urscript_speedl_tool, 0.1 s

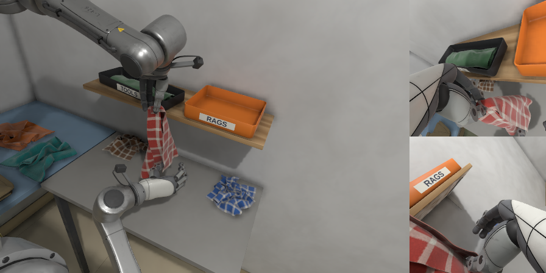R -42 531 573, 14 17 98, 99 0 -14, 43, tips 14 21 134, 25 80 135, 6 81 135, -12 81 131. L -102 328 593, -3 100 -8, 38 -6 -92, 0, tips 18 -45 133, 26 -58 135, 6 -59 136, -11 -53 132. Base. Camera 752, 7 57 82, 99 -13 0

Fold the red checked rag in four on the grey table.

speedl(in_tool([-0.001, -0.001, 0.017, 0.00, 0.00, 0.00]), a=5) # right
rq_move(148) # right
set_thumb([0.000, 0.000, 0.000]) # right
set_index([0.000, 0.000, 0.000]) # right
set_middle([0.000, 0.000, 0.000]) # right
set_ring([0.000, 0.000, 0.000]) # right
speedl(in_tool([0.000, 0.000, 0.000, 0.00, 0.00, 0.00]), a=5) # left
rq_move(255) # left
set_thumb([0.000, 0.000, 0.000]) # left
set_index([0.000, 0.000, 0.000]) # left
set_middle([0.000, 0.000, 0.000]) # left
set_ring([0.000, 0.000, 0.000]) # left
set_base([0.000, 0.000, 0.00])
